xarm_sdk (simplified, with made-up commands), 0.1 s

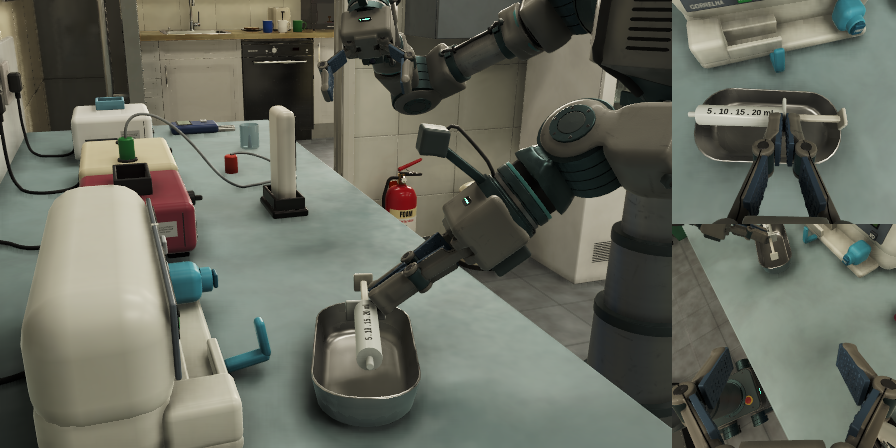R 429 -70 1096, 18 71 -68, 92 -36 -13, 96. L 486 273 959, 76 -16 -64, -19 -98 1, 3. Base. Camera 640 830 1225, -18 -93 -33, -98 19 0
right.set_servo_cartesian([429.1, -69.6, 1095.7, -169.1, -46.5, 60.7])
right.set_gripper_position(850)
left.set_servo_cartesian([486.2, 273.2, 958.8, 179.0, -50.5, -10.4])
left.set_gripper_position(25)
base.move(0.0, 0.0, 0.0)

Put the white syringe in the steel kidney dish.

right.set_servo_cartesian([428.7, -69.4, 1095.8, -169.1, -46.5, 60.7])
left.set_servo_cartesian([486.2, 273.8, 955.0, 179.0, -50.6, -10.4])
left.set_gripper_position(0)
